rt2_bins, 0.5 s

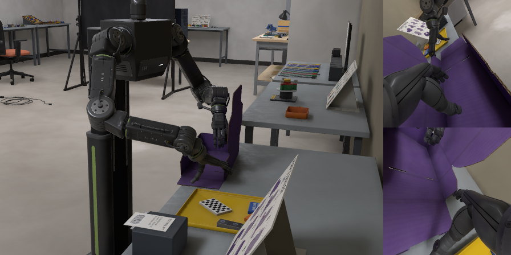R 506 -204 843, 4 8 -100, 50 86 9, 81, tips 13 -31 89, 17 110 90, 4 111 91, -11 111 88, -26 105 69. L 403 37 899, 1 2 -100, -51 86 1, 65, tips 12 -1 104, 18 -78 105, 3 -78 105, -10 -78 102, -23 -78 91. Base. Camera 1200 -1564 1458, -48 84 -27, 87 50 2

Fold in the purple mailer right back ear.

0 128 128 128 128 128 128 0 128 128 128 128 127 127 128 128 128 128 128 128 128 128 128 128 127 83 126 129 129 50 128 128 128 128 128 128 128 128 128 128 128 128 128 128 128 128 128 128
